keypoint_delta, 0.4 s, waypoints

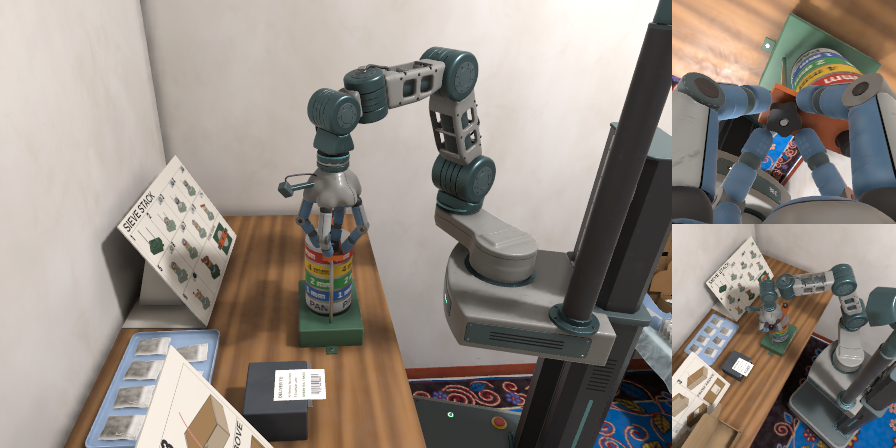R 1 475 808, 0 100 0, 25 0 97, 36, tips 0 -27 156, 27 0 157, 0 28 157, -28 0 157. Base. Camera 1529, 1 47 88, 100 -2 0

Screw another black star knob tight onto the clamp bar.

R500500501555499505445500493t500497501i504500500m500504500r497500500 B500500500
